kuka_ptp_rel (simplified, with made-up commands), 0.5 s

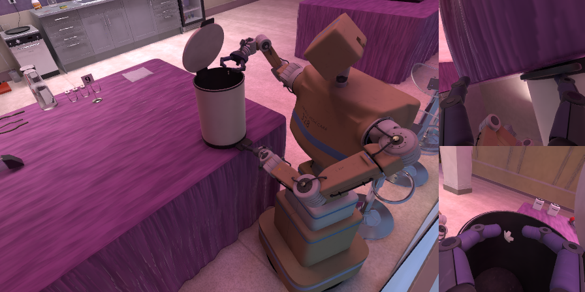R joints -40 56 102 124 -62 44 166, 291 -430 1146, 78 62 -9, 62 -75 23, 28, tips 0 -23 130, 0 22 130. L joints 57 -10 -97 76 -19 -1 -51, 224 -267 768, -19 -89 -42, 93 -30 22, 126, tips 0 74 146, 0 -74 147. Torso joints 395. Camera 695 650 1654, -22 -73 -64, -93 35 -9

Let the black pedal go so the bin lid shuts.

R: GRIP(29.3)
L: GRIP(117.0)
L: SET_thumb({thumb_x 0.0, thumb_y 1.3, thumb_z 0.4})
